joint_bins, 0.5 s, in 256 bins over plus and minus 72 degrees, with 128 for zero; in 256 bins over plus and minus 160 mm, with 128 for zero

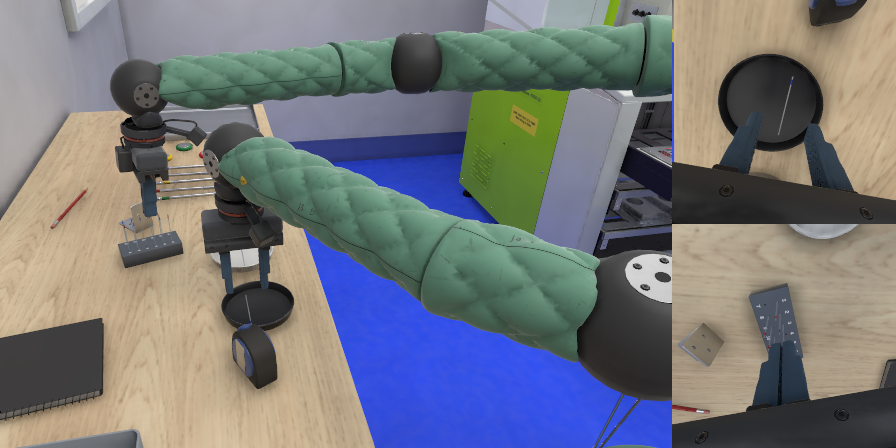R joints 83 31 -79 49 80 -86 0, 1069 -383 99, 8 2 -100, -28 96 0, 0. L joints 80 0 -82 59 76 -91 -31, 918 -194 57, 0 0 -100, 100 4 0, 42. Torso joints 667. Camera 936 464 541, -20 -84 -51, -98 22 2

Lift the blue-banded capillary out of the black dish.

128 128 128 128 128 128 128 7 127 128 128 127 128 128 127 33 128
